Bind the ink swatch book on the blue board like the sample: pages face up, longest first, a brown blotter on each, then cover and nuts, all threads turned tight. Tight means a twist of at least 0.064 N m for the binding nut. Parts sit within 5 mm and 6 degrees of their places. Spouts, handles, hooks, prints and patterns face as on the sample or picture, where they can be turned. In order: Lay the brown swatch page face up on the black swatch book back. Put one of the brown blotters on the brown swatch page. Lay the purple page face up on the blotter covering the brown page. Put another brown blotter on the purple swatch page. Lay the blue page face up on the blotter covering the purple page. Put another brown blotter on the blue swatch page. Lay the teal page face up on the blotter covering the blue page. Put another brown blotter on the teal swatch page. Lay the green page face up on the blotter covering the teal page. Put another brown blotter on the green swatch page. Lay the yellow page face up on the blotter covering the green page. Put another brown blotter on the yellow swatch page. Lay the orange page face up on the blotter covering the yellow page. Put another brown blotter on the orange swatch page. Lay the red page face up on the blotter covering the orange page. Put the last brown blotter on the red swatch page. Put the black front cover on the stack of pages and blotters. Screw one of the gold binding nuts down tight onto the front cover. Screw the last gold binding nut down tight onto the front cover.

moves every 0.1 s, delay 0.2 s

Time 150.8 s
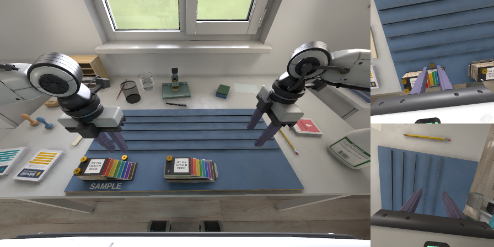C549 R566600317500600500501500400066e624528270 L445601303500600500600500501032e378537269 E500549

L500526500
L500522500
L500516501500500500482
L500509500
L500504500
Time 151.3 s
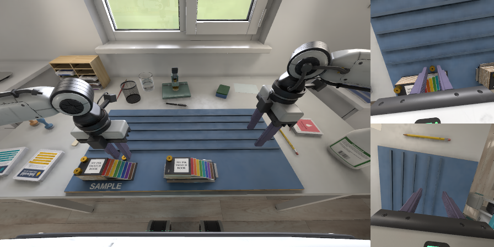C549 R566600317500600500501500400066e624528270 L444613302500600500600500501032e377542269 E500549

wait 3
L500500500500500500495
hold
hold
L500494500
L500484500
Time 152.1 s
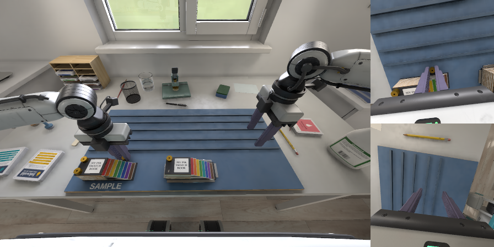C549 R566600317500600500501500400066e624528270 L444616302500600500600500501018e377543269 E500549

L500470500
L501461500500499500500
L507468498500495500500e504485505
L515482495500489500500e507488510
L530493489500478500500
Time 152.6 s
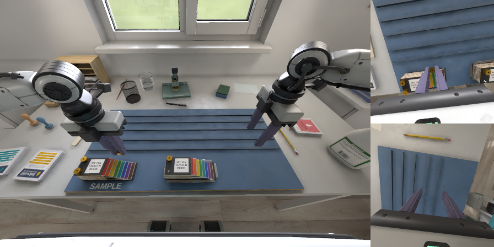C549 R566601317500600500501500400066e624529270 L445602302500600500600500503018e377539269 E500549

L545498484499467500500
L554500482500461500500
L556500481500459499500
L553500481500460498500e545491532
L547500483500464498500e543489525
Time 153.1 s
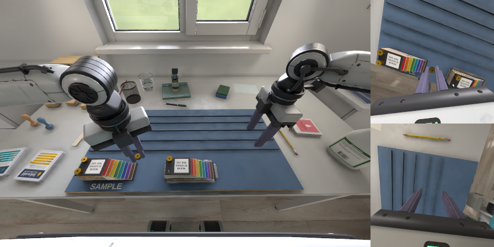C549 R566601317500600500501500400066e624529270 L466600295499600500584501554018e390535283 E500549

L533500488500475499500e532495517
L517500494499486499500e518500508
L507500498e505499502
L502501499500498499500e501500500
L500500500
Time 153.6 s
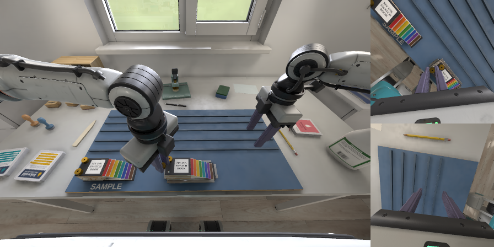C549 R566602317500600500501500400066e624529270 L484600288500600500550500586018e410532295 E500549

hold
hold
hold
L502500499
L504500498
L507500496
